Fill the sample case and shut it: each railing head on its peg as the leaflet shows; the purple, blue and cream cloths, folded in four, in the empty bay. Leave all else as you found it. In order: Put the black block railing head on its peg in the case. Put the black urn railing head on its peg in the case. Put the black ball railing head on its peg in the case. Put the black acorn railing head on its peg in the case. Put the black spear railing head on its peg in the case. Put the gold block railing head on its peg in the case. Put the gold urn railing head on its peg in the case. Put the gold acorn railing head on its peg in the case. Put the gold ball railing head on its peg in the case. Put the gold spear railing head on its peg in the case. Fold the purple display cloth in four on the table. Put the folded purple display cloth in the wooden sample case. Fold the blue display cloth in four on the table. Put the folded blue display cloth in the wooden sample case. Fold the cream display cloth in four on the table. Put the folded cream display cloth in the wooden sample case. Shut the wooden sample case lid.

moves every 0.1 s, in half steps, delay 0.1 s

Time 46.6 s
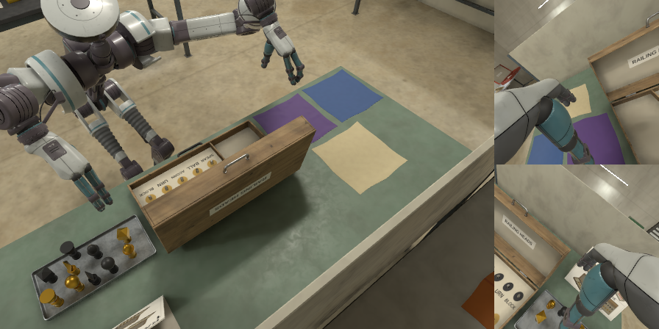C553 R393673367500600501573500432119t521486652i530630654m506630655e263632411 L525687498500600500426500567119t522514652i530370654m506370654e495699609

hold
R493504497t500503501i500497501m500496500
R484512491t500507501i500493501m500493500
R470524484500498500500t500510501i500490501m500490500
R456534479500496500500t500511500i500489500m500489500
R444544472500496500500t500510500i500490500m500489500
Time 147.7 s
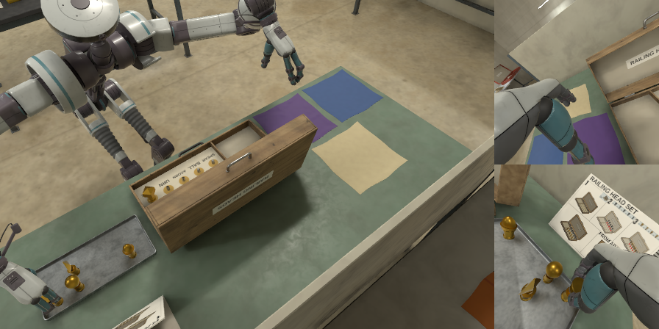C553 R345746319500600500579500439021t521532653i529575654m505573654e236695405 L525687498500600500426500567119t522514652i530370654m506370654e495699609

R500428502t501512497i500492497
R502412501t501513497i500491497m501496499
R503404503t501514497i500490497
R512408516500498502500
R524420533500494502500
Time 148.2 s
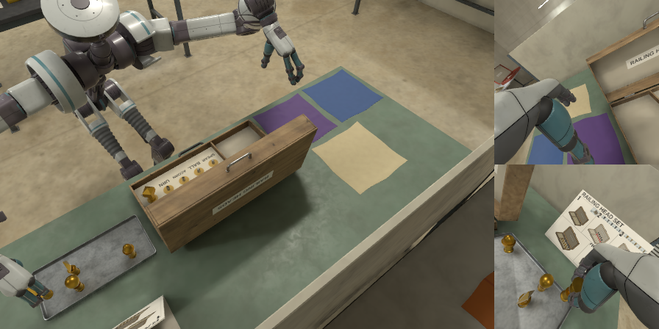C553 R346727319501600500579500439020t522533653i530575654m506573654e237692404 L525686498500600500426500567119t522514652i530370654m506370654e495699609

R542448556500490500500e508492492
R552478572500490500500e503502495
R555496580500488502500
R558498581500488500500
R558498581502488500500
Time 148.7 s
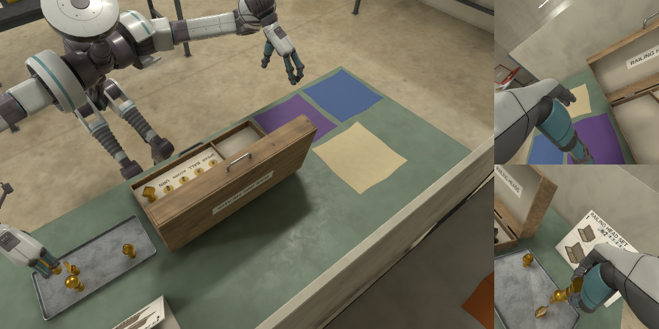C553 R357716335500600500584500446020t522533653i530574654m506573654e239690403 L525686498500600500426500567119t522514652i530370654m506370654e495699609

R558500581502488500500
R558500581502486500500
R558498581500486500500
R557496579500488500500
R557498579502488500500
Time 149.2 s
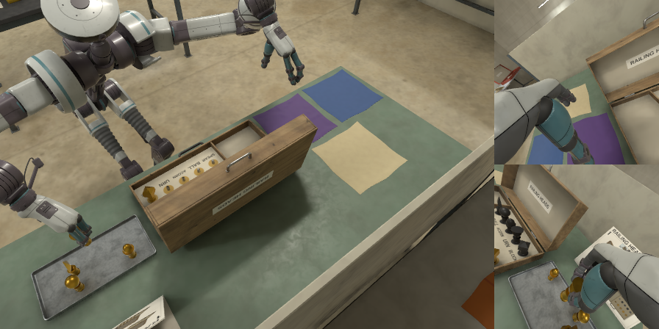C553 R372716357499600499590500456020t522533653i530574654m506573654e243686401 L525687498500600500426500567119t522514652i530370654m506370654e495699609

R558500581502488500500e529490483
R558500581502488500500e529490483
R557500579502488500500
R557496579502486500500
R558498581500486498500
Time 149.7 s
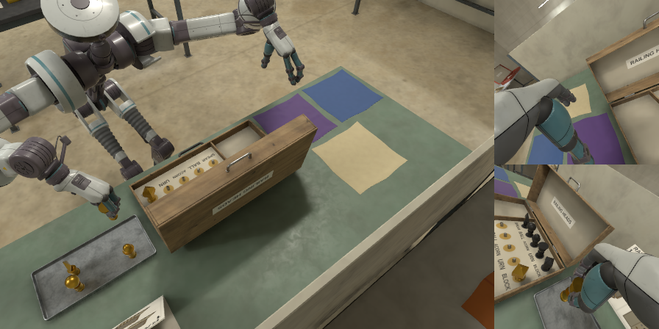C553 R388716378499600500594501466020t522533653i530574654m506573654e252682396 L525687498500600500426500567119t522514652i530370654m506370654e495699609

R556498581500488498500
R556498581502488500500
R557498579502488500500e555476481
R557500579502488500500
R557500579500488500500
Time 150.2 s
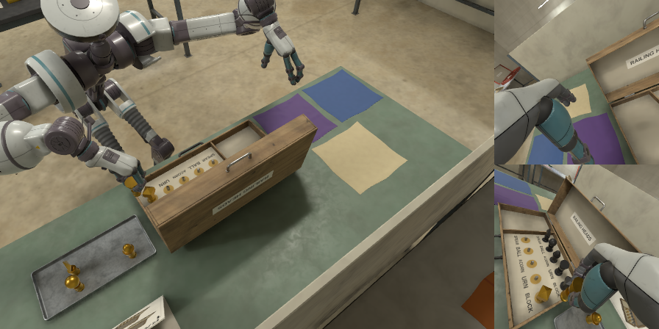C553 R403715400500600500597500477020t522533653i530574654m506573654e265674392 L525686498500600500426500567119t522514652i530370654m506370654e495699609

R555502580500488500500
R553510576502488500500e565478487
R537540555501490498500e544502488
R519570528e522522489
R504580507
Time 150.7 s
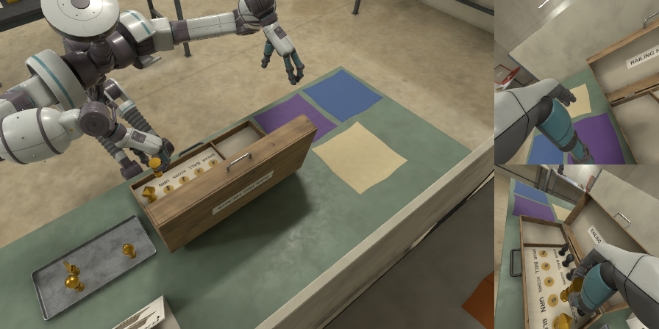C553 R417720420499600500599500488020t522533653i530574654m506573654e281668388 L526687499500600500426500567119t522514652i530370654m506370654e495699609

R498570500
R500550500
R500530502
R498514500
R498504499
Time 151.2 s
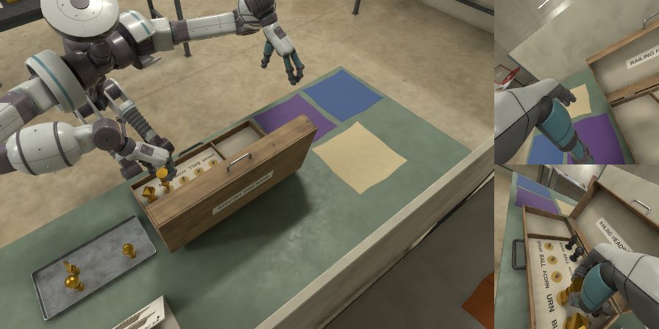C553 R418736421500600500599500488020t522533653i530574654m506573654e283673387 L525687498500600500426500567119t522514652i530370654m506370654e495699609

hold
hold
R500498502498500499500
R500498502497500497500
R500498500495500495500
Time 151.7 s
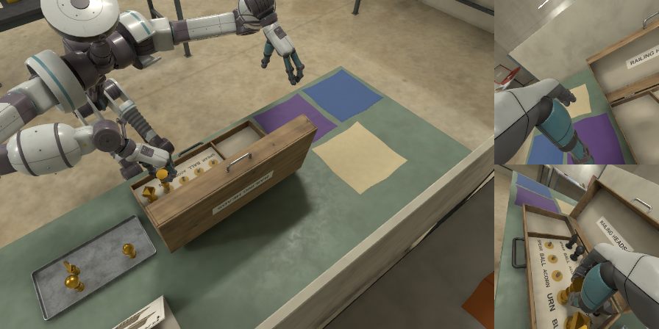C553 R418737421501600499599499488020t522533653i530574654m506573654e283673387 L525687498500600500426500567119t522514652i530370654m506370654e495699609

R500498498492500494500
R500500500492500494500
R500500502495498495500
R500502502
R500506500
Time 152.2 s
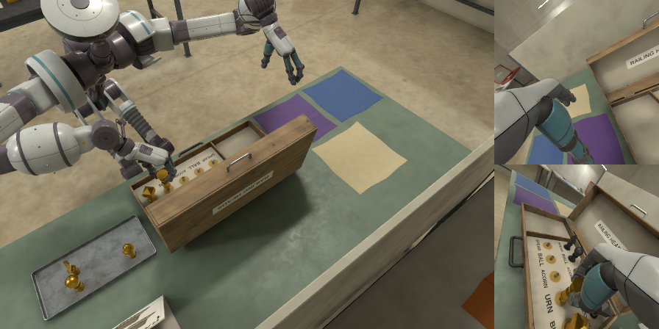C553 R418737420506600494599494489020t522533653i530574654m506573654e281674387 L525687498500600500426500567119t522514652i530370654m506370654e495699609

R500510500
R500512500e501510498
R500514500e503516497
R500516500e501510498
R500514500
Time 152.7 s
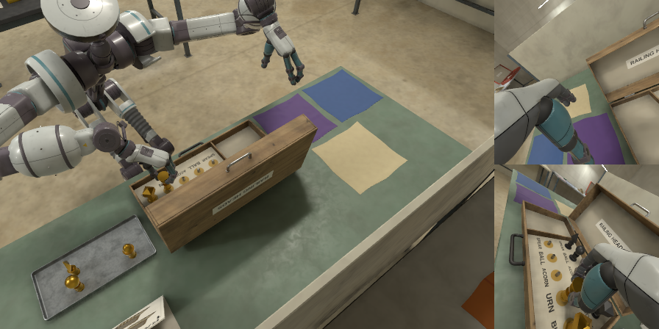C553 R418740420506600494599494489020t522533653i530574654m506573654e281677386 L525687498500600500426500567119t522514652i530370654m506370654e495699609

R498512500
R498510500
R500508500t502513497
hold
hold
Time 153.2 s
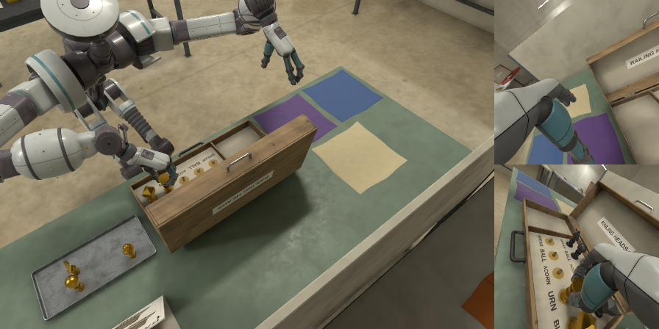C553 R418743420506600494599493489020t522533653i530574654m506573654e282677386 L525686499500600500426500567119t522514652i530370654m506370654e495699609

hold
Rt501507499i499495499m500498500
Rt499500500i500499500m500500501
Rt500499500i500501500m500501500
R500506500
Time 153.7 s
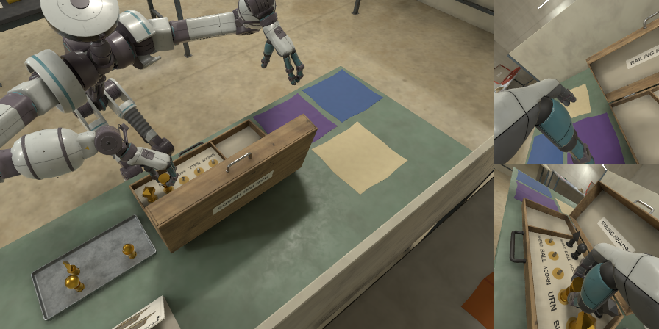C553 R418743420506600494599493489021t522532653i530575655m506573655e282677386 L525687499500600500426500567119t522514652i530370654m506370654e495699609

Rt500499500i500501500m500502500
Ri500501500m500502500
Rt500496500i500505500m500506500
Rt500492500i500513499m500510499
Rt500489500i499516500m500516500
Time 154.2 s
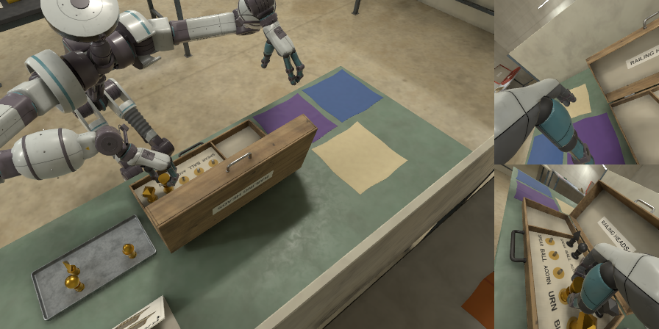C553 R418744420506600494599493489027t522530653i531578655m506576655e282678386 L525687498500600500426500567119t522514652i530370654m506370654e495699609

Rt500489500i499514500m500515500
Rt499494500
Rt500499500
Rt500502500
Rt500503500
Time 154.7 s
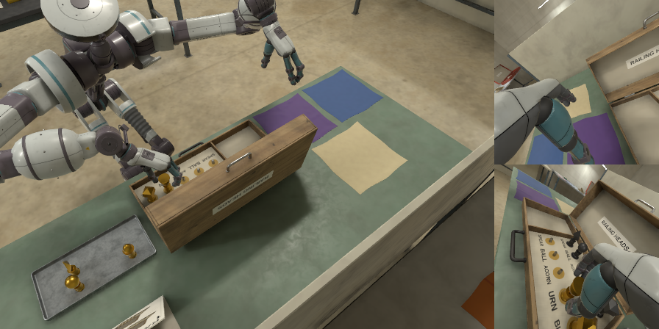C553 R418744420506600494599493489055t522519653i530595655m506595654e282678386 L525687498500600500426500567119t522514652i530370654m506370654e495699609

hold
Ri500499500
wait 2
R500484500
R500468500
R500446500
R497434495500502500500e491482506
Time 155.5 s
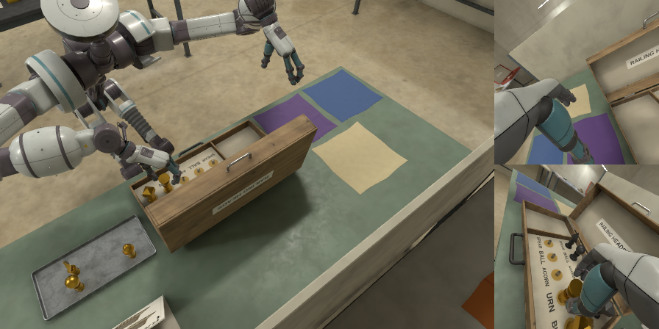C553 R418740420506600494599493489053t522521653i530594655m506595654e281676387 L525687498500600500426500567119t522514652i530370654m506370654e495699609

R485438469500506502500
R469456439502512501500
R459476419504516501500
R454492410504518501500
R454500408503518503500e445526513
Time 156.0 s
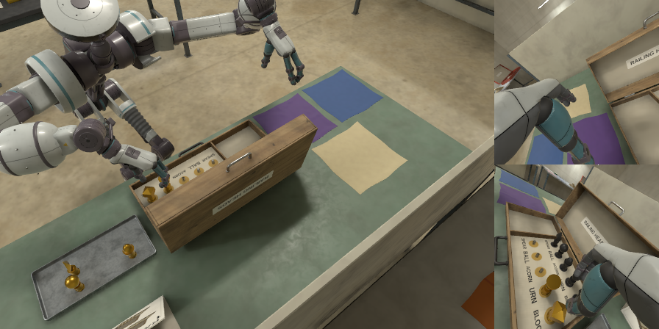C553 R411727407505600495598494480053t522521653i530594655m506595654e272674389 L525686498500600500426500568119t522514652i530370654m506370654e495699609

R456500406503516503500e454526513
R461500404503516503500e461520511
R465500403501516504500e473514508
R471500402501516504500
R476500399502516501500
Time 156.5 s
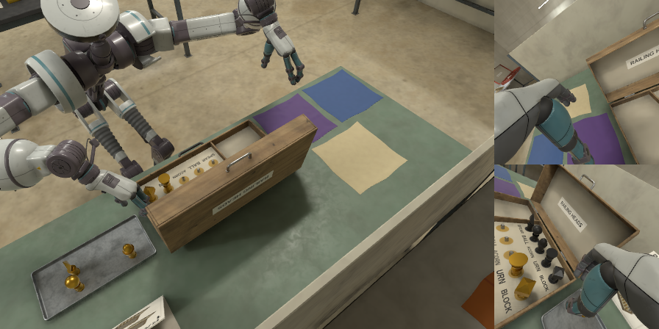C553 R400727381502600498594498465053t522521653i530594655m506595654e261680392 L525686499500600500426500567119t522514652i530370654m506370654e495699609

R480502398502516501500
R484506405500514502500
R490526430499510502500
R494546458
R498548482498502500500e500516498
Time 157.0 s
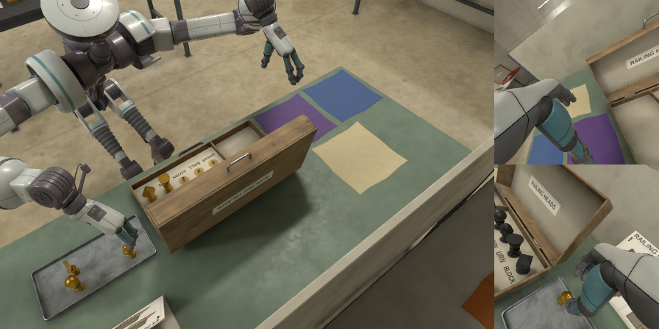C553 R396731358500600500589500454053t522521653i530594655m506595654e260681392 L525687498500600500426500567119t522514652i530370654m506370654e495699609

R499536496e500516498
R500518502
R500504502500500500500
hold
hold
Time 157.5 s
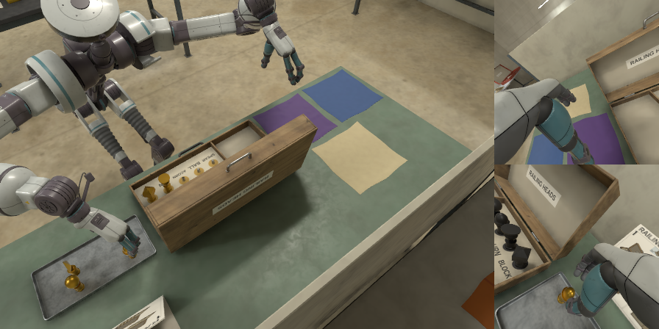C553 R396738357500600500589500454053t522521653i530594655m506595654e260683392 L525686499500600500426500567119t522514652i530370654m506370654e495699609

R500506500
R500514500
R500524500
R500530502
R500532502
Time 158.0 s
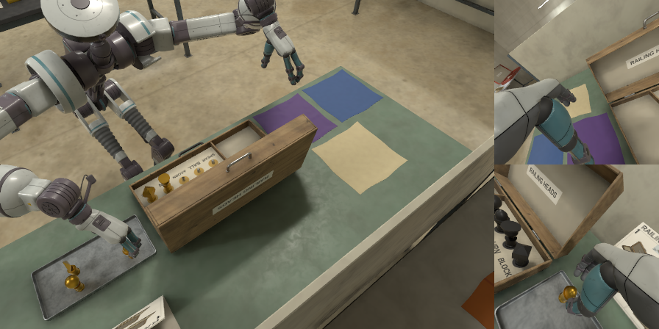C553 R396741357500600500589500454053t522521653i530594655m506595654e260684392 L525687499500600500426500567119t522514652i530370654m506370654e495699609

R500530500
R500524500
R500516500
R498508500
hold
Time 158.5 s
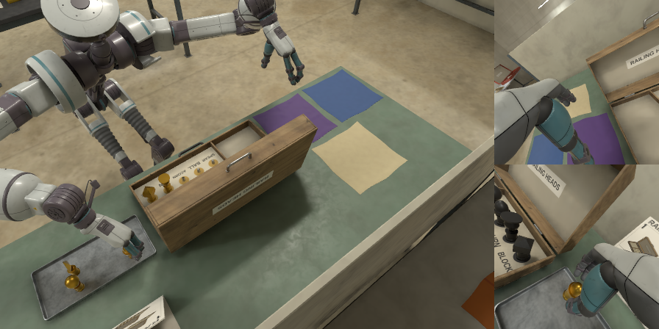C553 R396748357500600500589500454053t522521653i530594655m506595654e261685392 L525687498500600500426500567119t522514652i530370654m506370654e495699609

R500500500
hold
Rt500502500i500498500m500499500
Rt500505500i500495500m500495500
hold
Rt500504500i500495500m500495500
Rt500504500i500495500m500495500
Rt500504500i500495500m500495500
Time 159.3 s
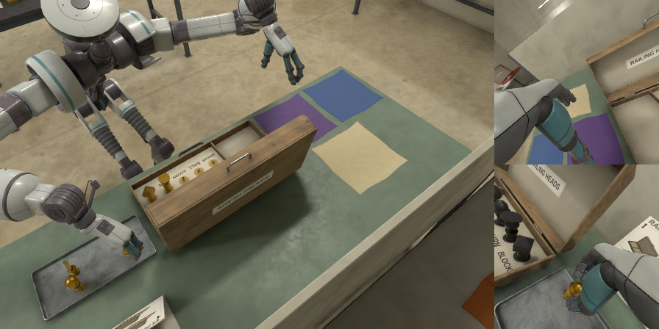C553 R396748357500600500589500454044t522525653i529589655m506590654e261685392 L525687498500600500426500567119t522514652i530370654m506370654e495699609

Rt500504500i500495500m500495500
Rt499504500i500495500m500495500
Rt499504500i500495500m500495500
Rt500504500i500495500m500495500
Rt500500499i500495500m500495500
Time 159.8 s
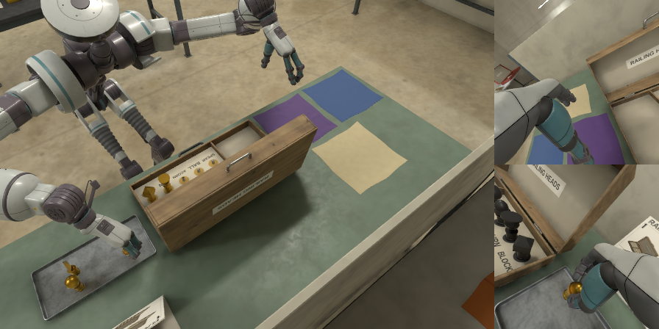C553 R396748357500600500589500454031t521531653i529581655m506582654e261685392 L525687498500600500426500567119t522514652i530370654m506370654e495699609

Rt500499500i500495500m500495500
Ri501500500m500495500
Rt500505499i500498499m500500499
Rt501509499i500498499
Ri500497499
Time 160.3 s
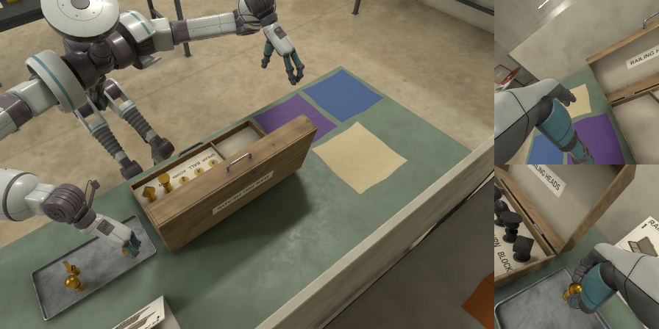C553 R396748357500600500589500454026t521530653i530578655m506576655e261685392 L525687499500600500426500567119t522514652i530370654m506370654e495699609

Ri500496499m500499500
Rt500505499m500498500
hold
R500500500
R500488500
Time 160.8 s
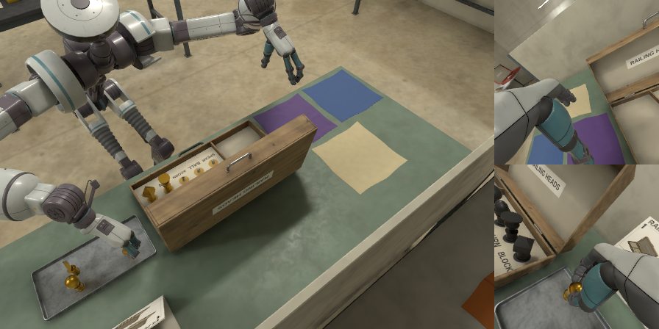C553 R396747357500600500589500454022t522534653i530576654m506578654e261685392 L525687499500600500426500567119t522514652i530370654m506370654e495699609

R500472498
R501450498t500506499i500497500m500496499
R500432500i500498500m500498500
R500416502t500504500i500498500m500498500e499484502
R501406504t500505499i500497499m500498500e502482501
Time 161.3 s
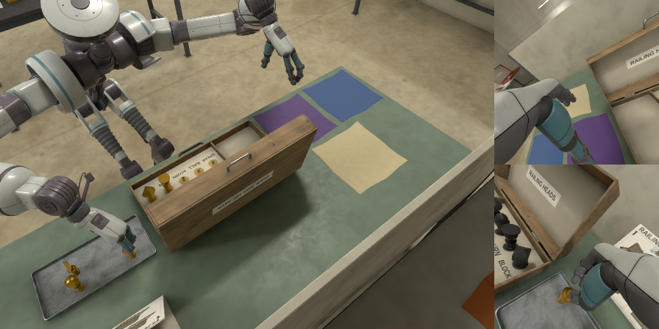C553 R395736357500600500589500454013t522540652i530572654m506575654e260682392 L525687498500600500426500567119t522514652i530370654m506370654e495699609

R505410519500498500500t499498501i500500501m500498500e506480501
R509422539500496500500t499501501i500499501m500496500
R506456534500496500500i500499501
Rt500503500i500496500m500496500
Rt500504500i500495500m500496500
